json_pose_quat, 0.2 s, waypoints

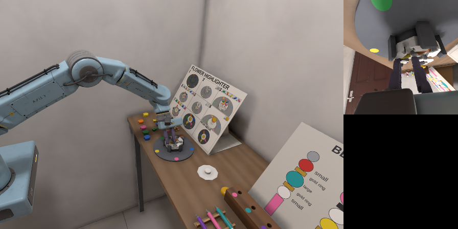R 706 -30 49, 0 -53 -85, 100 0 0, 20. Base. Camera 403 -667 596, 38 77 -51, 90 -43 3
{"arm": {"position": [0.706, -0.030, 0.049], "rotation": [0.194, 0.681, 0.679, -0.196], "gripper": 0.020}, "base": [0.000, 0.000, 0.000]}

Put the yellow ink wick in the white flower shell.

{"arm": {"position": [0.707, -0.027, 0.060], "rotation": [0.190, 0.683, 0.680, -0.189], "gripper": 0.021}}
